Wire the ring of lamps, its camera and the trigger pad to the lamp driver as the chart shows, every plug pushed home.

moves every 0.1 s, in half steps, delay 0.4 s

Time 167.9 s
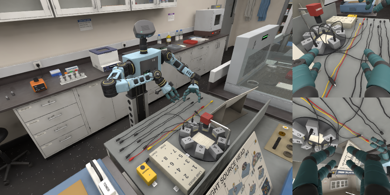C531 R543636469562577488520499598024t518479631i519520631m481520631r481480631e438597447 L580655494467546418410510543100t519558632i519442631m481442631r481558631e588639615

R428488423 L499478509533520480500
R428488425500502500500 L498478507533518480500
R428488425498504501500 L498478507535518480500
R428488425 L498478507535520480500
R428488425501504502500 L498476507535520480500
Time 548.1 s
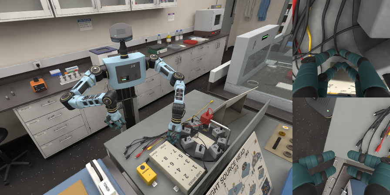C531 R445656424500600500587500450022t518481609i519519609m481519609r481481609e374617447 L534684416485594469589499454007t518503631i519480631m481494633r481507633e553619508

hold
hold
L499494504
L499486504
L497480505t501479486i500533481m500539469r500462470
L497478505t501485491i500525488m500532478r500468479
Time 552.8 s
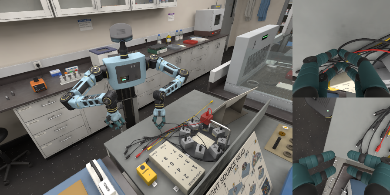C531 R445656424500600500587500450022t518481609i519519609m481519609r481481609e374617447 L515677446497594466600500492000t518501630i519485630m481495633r481506632e566618524

L513526506
L508516504
hold
L501500502
hold
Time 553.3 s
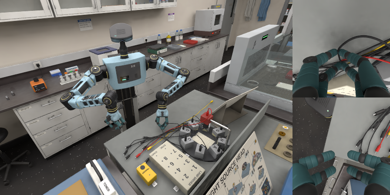C531 R445656424500600500587500450022t518481609i519519609m481519609r481481609e374617447 L520682448498594466600500493000t518501630i519485630m481496633r481506632e568619528

hold
Lt500492496i500514495m500520488r500480489
Lt500504499i500506498m500505494r500494494
Lt500517501i500496501m500488498r500511498
Lt500521502i500492502m500482499r500517499
Lt500518502i500490502
Lt500508500i500494501
hold
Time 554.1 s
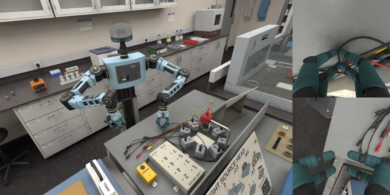C531 R445656424500600500587500450022t518481609i519519609m481519609r481481609e374617447 L521684449498594466600500493002t518504629i519486629m481494631r481506631e568620528

hold
hold
hold
hold
hold
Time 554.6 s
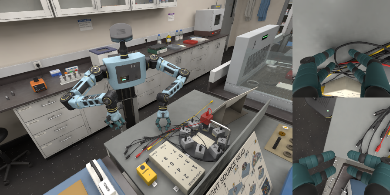C531 R445656424500600500587500450022t518481609i519519609m481519609r481481609e374617447 L521684449498594466600500493030t518523631i519477631m481478631r481522631e568620528

L503500501
L506500500
L509494497
L511486496
L509476497
L508468497
L503460497500502500500
L503456495
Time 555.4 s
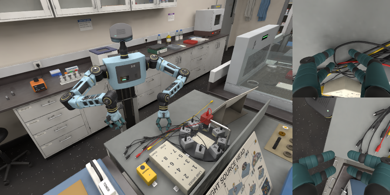C531 R445656424500600500587500450022t518481609i519519609m481519609r481481609e374617447 L522683448498594466600500493030t518523631i519477631m481477631r481523631e568620528

L502456489500506500500
L506454479500512500500
L506456468500518500500e495478479
L509458459500520500500e494474475
L511466452500522500500
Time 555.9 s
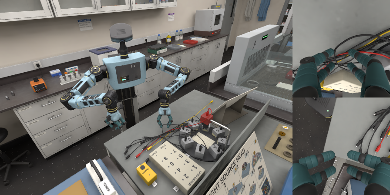C531 R445656424500600500587500450022t518481609i519519609m481519609r481481609e374617447 L524674446498594466600500492030t518523631i519477631m481477631r481523631e569616528

L514472449500522500500
L516482446498520501500
L518492447497516499500
L520498447497514499500
L521500444497514499500
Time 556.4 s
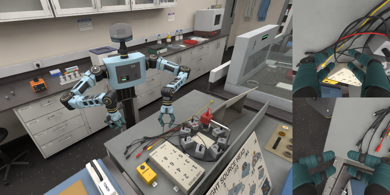C531 R445656424500600500587500450022t518481609i519519609m481519609r481481609e374617447 L526667438493594467597500478030t518523631i519477631m481477631r481523631e568612524

L517500456498510501500
L509500476
hold
L501500502499500498500
hold
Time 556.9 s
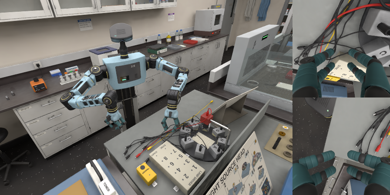C531 R445656424500600500587500450022t518481609i519519609m481519609r481481609e374617447 L531665424488594468593500465030t518523631i519477631m481477631r481523631e562611515

hold
Lt500496501i500505500m500505500r500495500
hold
Lt500496500i500505500m500505500r500495500
Lt500494500i500505500m500505500r500495500
Lt500494500i500505500m500505500r500495500
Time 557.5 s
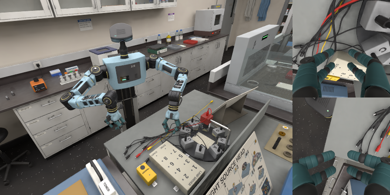C531 R445656424500600500587500450022t518481609i519519609m481519609r481481609e374617447 L531666423488594468593499464030t518523631i519477631m481477631r481523631e561611514

Lt500495500i500505500m500505500r500495500
Lt500494500i500505500m500505500r500495500
Lt500494500i500505500m500505500r500495500
Lt500494500i500505500m500505500r500495500
Lt500494500i500506500m500505500r500495500
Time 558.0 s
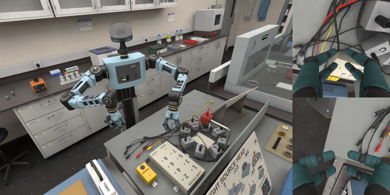C531 R445656424500600500587500450022t518481609i519519609m481519609r481481609e374617447 L531666423488594468593499464016t518516631i519483631m481484631r481516631e561611514

Lt500494500i500506500m500505500r500495500
Lt500494500i500506500m500505500r500495500
Lt500493499i500508499m500505500r500495500
Lt500497498i500504498m500506499r500494499
Lt500491496i500513495m500509496r500491496
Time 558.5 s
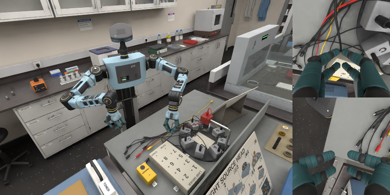C531 R445656424500600500587500450022t518481609i519519609m481519609r481481609e374617447 L531666423488594468593499464001t518507632i519490632m481492631r481508631e561611514

Lt500480489i500528484m500524485r500476485
Lt500471482i500540472m500536473r500464473
Lt500468478i500543466m500539468r500461468
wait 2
Lt501471480
L500488500
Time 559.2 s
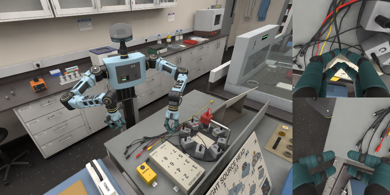C531 R445656424500600500587500450022t518481609i519519609m481519609r481481609e374617447 L531666423488594468593499464000t518505632i519492632m481495631r481505631e561611514

L497468497
L496450495t500471480
L494442494
L496440493
L494442494500498500500
L494444494500496500500
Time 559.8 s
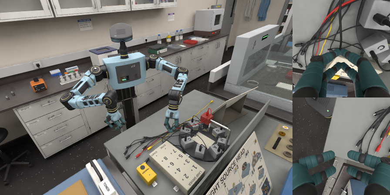C531 R445656424500600500587500450022t518481609i519519609m481519609r481481609e374617447 L531662422488594468593499464000t518503632i519493632m481495631r481504631e561611514

L495444497500494500500
L496444499500492500500
L494446502500490500500e495472491
L494446502500488500500e496470495
L493446504500486500500
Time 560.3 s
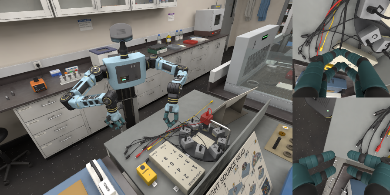C531 R445656424500600500587500450022t518481609i519519609m481519609r481481609e374617447 L530649420489594468594499466000t518503632i519493632m481495631r481504631e560606511

L495446504500486500500
L493446504500486500500
L494450506500488500500
L491454511500490500500
L489458516500492500500
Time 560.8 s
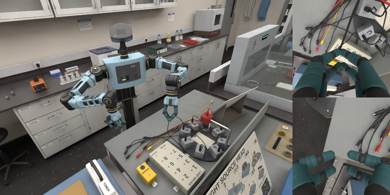C531 R445656424500600500587500450022t518481609i519519609m481519609r481481609e374617447 L528636420492594467597499475000t518503632i519493632m481495631r481504631e559598510

L486464520500494500500
L483470525
L480472528
L479474530
L479476530
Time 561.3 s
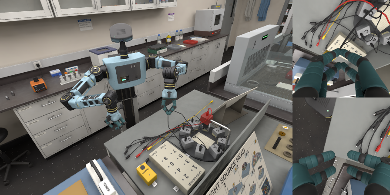C531 R445656424500600500587500450022t518481609i519519609m481519609r481481609e374617447 L526627422495594466598499483000t518503632i519493632m481495631r481504631e559594509

L479476530
L479476530
L481480525
hold
hold
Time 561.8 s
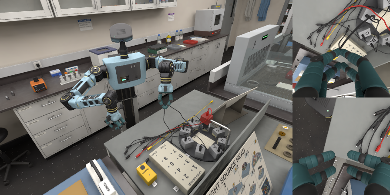C531 R445656424500600500587500450022t518481609i519519609m481519609r481481609e374617447 L522621428495594466599499483000t518503632i519493632m481495631r481504631e560592510

hold
hold
hold
L497478499
L496458493e486474490
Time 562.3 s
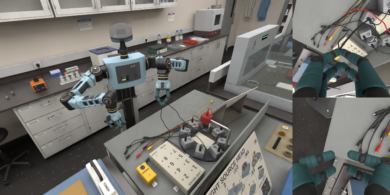C531 R445656424500600500587500450022t518481609i519519609m481519609r481481609e374617447 L519618431495594466599499483000t518503632i519493632m481495631r481504631e561591511

L494446489
L494446487
L491452492500498500500
L485460499
L477472508500496500500
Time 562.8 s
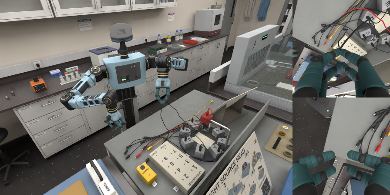C531 R445656424500600500587500450022t518481609i519519609m481519609r481481609e374617447 L519613430495594466599499483000t518503632i519493632m481495631r481504631e559589510

L471480514500496500500
L466488518500494500500
L462494524
L460498526503494501500
L460500526503494501500
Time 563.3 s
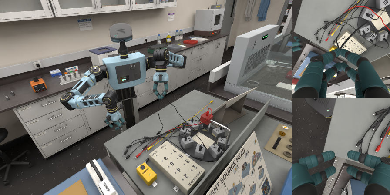C531 R445656424500600500587500450022t518481609i519519609m481519609r481481609e374617447 L515604429495594467599499485000t518503632i519493632m481495631r481504631e555583507

L460500526503494501500
L460500526503496501500
L464500525503496501500
L467500522502496499500
L471502520i500540468
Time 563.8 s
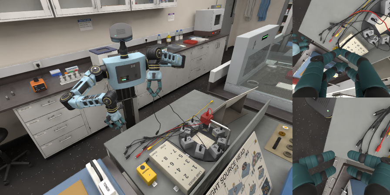C531 R445656424500600500587500450022t518481609i519519609m481519609r481481609e374617447 L506604433497594467599500490000t518503632i519493632m481495631r481504631e553582506

L474504517
L478504516
L480506515501500502500
L480506515e495496497
L482506515
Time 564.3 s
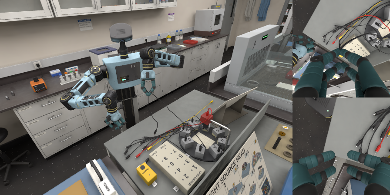C531 R445656424500600500587500450022t518481609i519519609m481519609r481481609e374617447 L498604438498595468600500492000t518503632i519493632m481495631r481504631e551581504

L482504515
L481504513
L487502511
hold
hold
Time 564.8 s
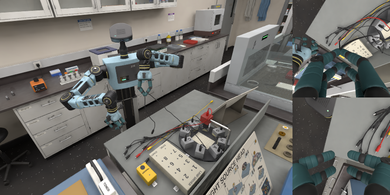C531 R445656424500600500587500450022t518481609i519519609m481519609r481481609e374617447 L494606440497595469600500492000t518503632i519493632m481495631r481504631e550581503

hold
hold
hold
hold
hold
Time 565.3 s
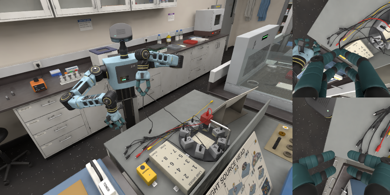C531 R445656424500600500587500450022t518481609i519519609m481519609r481481609e374617447 L491606441497595469600500492000t518503632i519493632m481495631r481504631e549581503

hold
hold
hold
hold
hold
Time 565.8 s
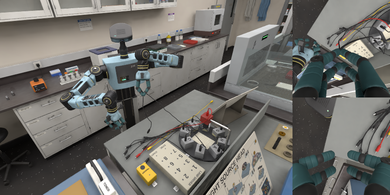C531 R445656424500600500587500450022t518481609i519519609m481519609r481481609e374617447 L491606441497595469600500492000t518503632i519493632m481495631r481504631e549581503

hold
hold
hold
hold
hold
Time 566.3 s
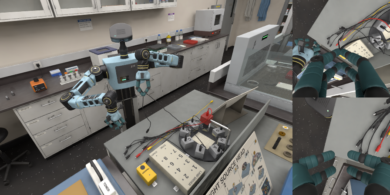C531 R445656424500600500587500450022t518481609i519519609m481519609r481481609e374617447 L491606441497595469600500492000t518503632i519493632m481495631r481504631e549581503

hold
hold
hold
hold
hold
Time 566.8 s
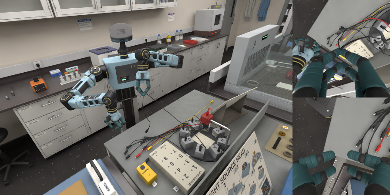C531 R445656424500600500587500450022t518481609i519519609m481519609r481481609e374617447 L491606441497595469600500492000t518503632i519493632m481495631r481504631e549581503

hold
hold
hold
hold
hold
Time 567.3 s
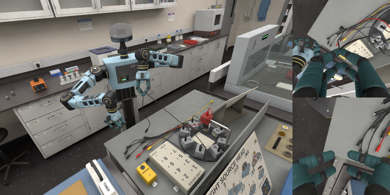C531 R445656424500600500587500450022t518481609i519519609m481519609r481481609e374617447 L491606441497595469600500492000t518503632i519493632m481495631r481504631e549581503

L497510510
L493520517502498499500
L493528522
L491530524502500499500
L491530524
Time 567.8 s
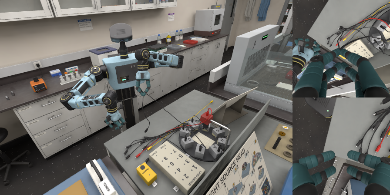C531 R445656424500600500587500450022t518481609i519519609m481519609r481481609e374617447 L491606441497595469600500492000t518503632i519493632m481495631r481504631e549581503

L494528525504500501500
L498528526
L503526528
L508526531502500499500
L515526533504500499500
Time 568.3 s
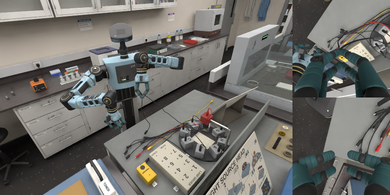C531 R445656424500600500587500450022t518481609i519519609m481519609r481481609e374617447 L489613446498595470600500493000t518503632i519493632m481495631r481504631e550584503

L520526533
L522524535504500501500
L525526536504500501500
L527528537506500500500
L532530538
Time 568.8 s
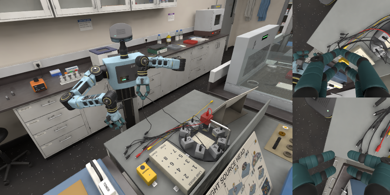C531 R445656424500600500587500450022t518481609i519519609m481519609r481481609e374617447 L491619452498596472600500493000t518503632i519493632m481495631r481504631e554587505

L534534539506500498500
L537536540
L539540540506500498500e535518541
L541540539506500500500e531516542
L541542539506500500500
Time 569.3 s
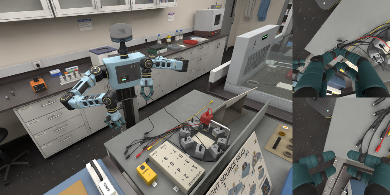C531 R445656424500600500587500450022t518481609i519519609m481519609r481481609e374617447 L497627460498597475600500493000t518503632i519493632m481495631r481504631e562592512

L540542537506500500500
L539544535506500498500
L539548533506500498500
L536550530506500498500
L535554528508500499500
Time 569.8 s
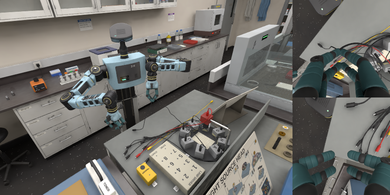C531 R445656424500600500587500450022t518481609i519519609m481519609r481481609e374617447 L505635468498598478600500493000t518503632i519493632m481495631r481504631e568596521

L534554525
L534556525506500500500
L531556523506500498500
L530556521506500498500
L527556518506500498500
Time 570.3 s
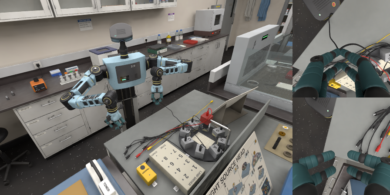C531 R445656424500600500587500450022t518481609i519519609m481519609r481481609e374617447 L514647475499599483600500493000t518503632i519493632m481495631r481504631e573601531

L523556513506500498500
L520558510506500498500
L517556507506500498500
L516556505
L514552504504500499500e498510501
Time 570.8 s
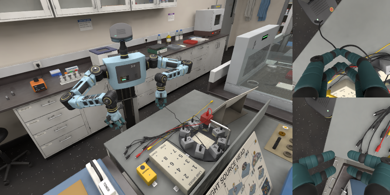C531 R445656424500600500587500450022t518481609i519519609m481519609r481481609e374617447 L521660480499599488600500492000t518503632i519493632m481495631r481504631e576606540

L511550502
L509544501502500499500
L507540502
L504536501
L503532501500500500500
